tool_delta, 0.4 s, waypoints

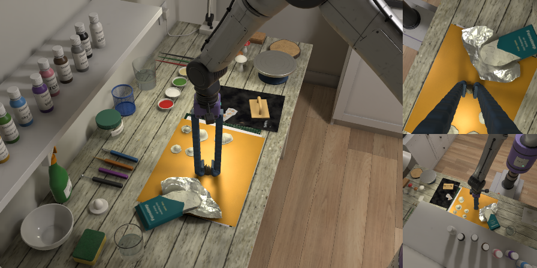R 11 1101 930, 1 100 0, -100 1 4, 20. Camera 1131, -1 71 70, 100 1 0

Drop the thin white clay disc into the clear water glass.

R500500484500500500499
